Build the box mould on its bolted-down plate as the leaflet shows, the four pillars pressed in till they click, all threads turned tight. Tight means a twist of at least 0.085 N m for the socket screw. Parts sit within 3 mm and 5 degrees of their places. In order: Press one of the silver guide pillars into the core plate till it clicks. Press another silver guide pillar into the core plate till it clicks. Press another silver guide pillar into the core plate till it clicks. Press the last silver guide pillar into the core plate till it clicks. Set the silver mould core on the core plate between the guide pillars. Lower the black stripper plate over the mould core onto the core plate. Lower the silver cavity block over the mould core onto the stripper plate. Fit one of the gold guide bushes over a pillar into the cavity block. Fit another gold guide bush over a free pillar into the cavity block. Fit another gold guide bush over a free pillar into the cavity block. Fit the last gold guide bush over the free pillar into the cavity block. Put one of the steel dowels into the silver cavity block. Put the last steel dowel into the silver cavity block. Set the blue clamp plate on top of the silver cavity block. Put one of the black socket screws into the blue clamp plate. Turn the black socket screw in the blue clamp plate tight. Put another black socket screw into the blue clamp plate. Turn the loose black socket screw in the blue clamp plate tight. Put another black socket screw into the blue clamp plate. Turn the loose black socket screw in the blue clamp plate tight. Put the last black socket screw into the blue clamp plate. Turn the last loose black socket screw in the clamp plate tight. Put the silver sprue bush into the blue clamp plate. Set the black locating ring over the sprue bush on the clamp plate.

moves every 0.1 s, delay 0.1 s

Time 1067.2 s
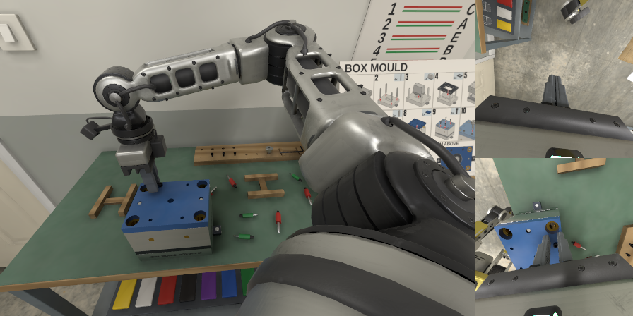C537 R456584328500600500479500598015e525519347 L407564218500600500519500402000e407529149 E446536

R521500508499497499500
R505500511499497500500
R486500507500497499500
R476501497500497499500
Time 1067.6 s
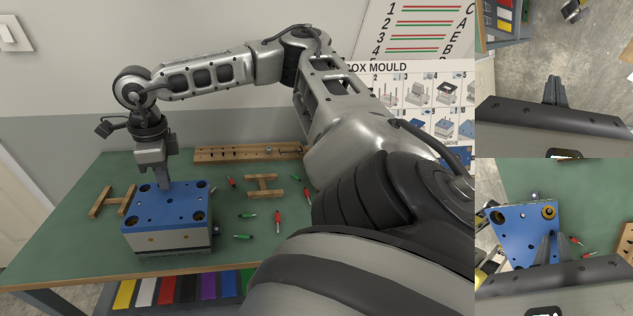C537 R461584332499600500475500597015e531521348 L407563218500600500519500402000e406529149 E446536

R481500492501497501500
R496500489501497501500
R515500494500497500500
R523500504500497500500
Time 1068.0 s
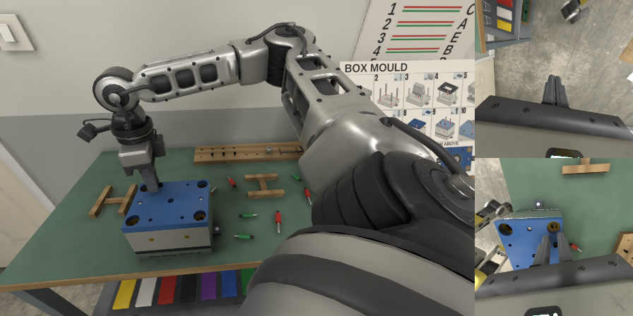C537 R456584328500600500470500595015e525520347 L407564218500600500519500402000e406529149 E446536

R520501510500497499500
R505500512500497499500
R486500506500497499500e486495498
R477500495500497499500
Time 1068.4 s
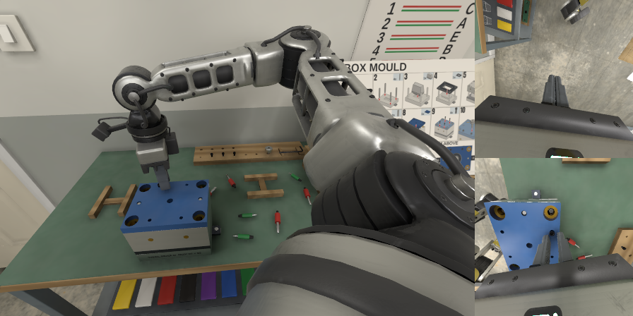C537 R461584332499600500466500594015e530521348 L407563218500600500519500402000e406529149 E446536

R481500489500497501500
R497500488500497501500
R515500495500497501500
R522499506501497501500
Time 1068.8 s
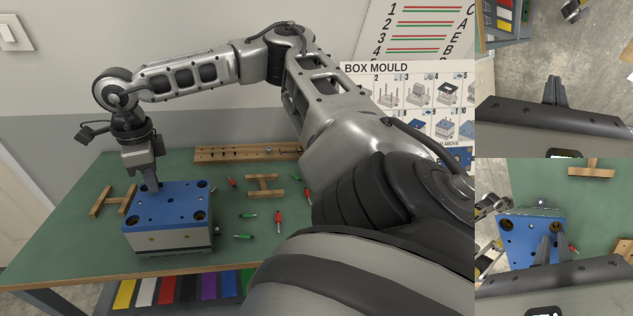C537 R456584328501600499461501592015e525519347 L407564218500600500519500402000e407529149 E446536

R518501511500497499500
R503500512499497499500
R486500505499497499500
R477500493500496500500
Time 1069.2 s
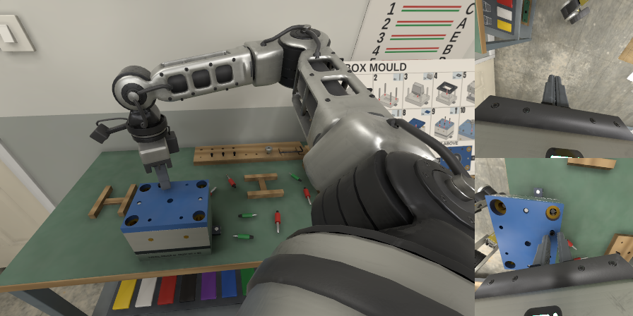C537 R460584332500600500457500590015e530521348 L407563218500600500519500402000e406529149 E446536

R483500488501497501500
R498500488501497501500
R515500497500497501500
R522499508500497501500
